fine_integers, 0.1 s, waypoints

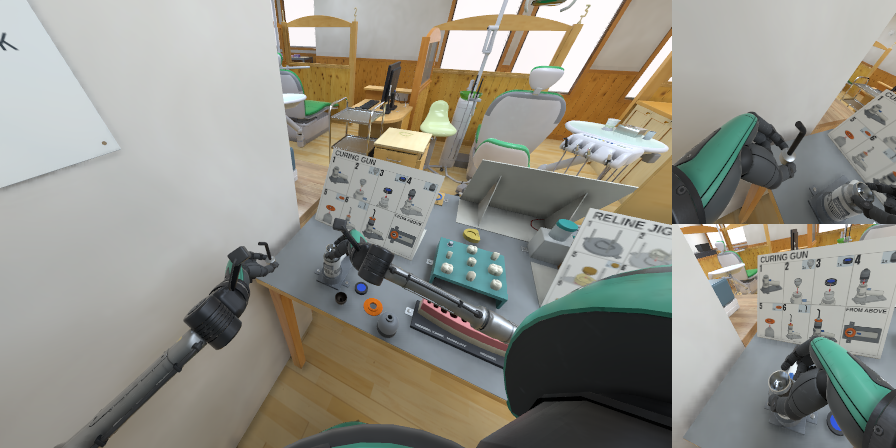R 501 -175 140, 52 48 -71, 68 -73 0, 26, tips 15 18 124, 15 74 126, 6 44 71, -10 41 62, -21 40 56. L 479 1 179, 44 -70 -57, -85 -53 -1, 9, tips 15 -31 124, 15 -65 125, 7 -45 65, -10 -42 58, -22 -41 53. Base. Head -20 40. Camera 86 -29 612, 71 -26 -65, -34 -94 0
50081,-17522,14043,-24863,-9760,-10301,2589,1520,1824,12446,1530,7428,12565,629,4398,7070,-964,4072,6162,-2140,3982,5571,47900,140,17902,21359,-11901,11302,905,1468,-3084,12434,1495,-6512,12517,660,-4465,6464,-983,-4198,5780,-2150,-4078,5254,0,0,0,-3488,6986

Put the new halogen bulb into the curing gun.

50079,-17518,14145,-24826,-9780,-10288,2453,1520,1931,12446,1535,7344,12562,629,4321,7368,-962,3999,6459,-2140,3973,5753,47948,70,17885,21398,-11831,11313,0,1483,-3682,12322,1601,-5878,12405,651,-4485,6415,-994,-4200,5774,-2107,-4059,5224,12,-10,9,-3485,6986
